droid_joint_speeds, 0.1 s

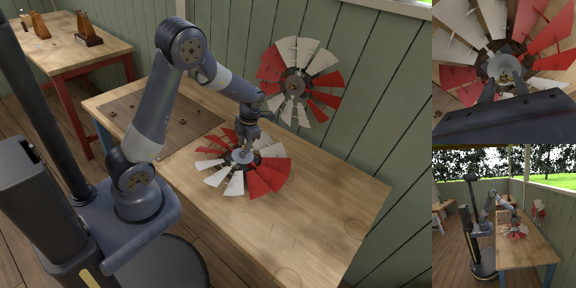R joints 12 34 92 0 54 -170, 486 -88 106, 0 -1 -100, -36 -93 1, 39. Torso joints 525. Base. Camera -129 -493 779, 55 49 -68, 70 -71 4

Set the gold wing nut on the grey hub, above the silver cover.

[-0.01, 0.01, 0.00, 0.00, -0.01, 0.01, 0.73, 0.000, 0.000, 0.000, 0.00]
